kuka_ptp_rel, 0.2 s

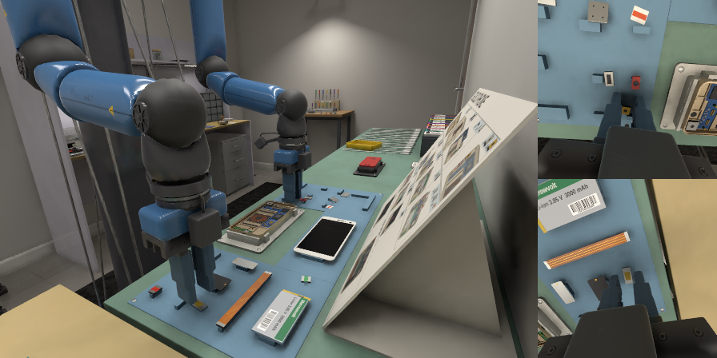R joints 8 -2 86 0 -84 1, 411 -263 35, 0 0 -100, -15 -99 0, 20. L joints -15 -8 88 0 -80 8, 360 139 14, 0 0 -100, -11 -99 1, 18. Torso joints 831. Base. Camera 666 -489 282, -49 82 -30, 86 50 -4

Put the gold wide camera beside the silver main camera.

R: PTP_REL {A1 0.00, A2 -0.03, A3 0.05, A4 0.00, A5 -0.01, A6 0.00}
L: PTP_REL {A1 0.00, A2 -0.02, A3 -0.03, A4 0.00, A5 0.05, A6 -0.01}
L: GRIP(8.5)
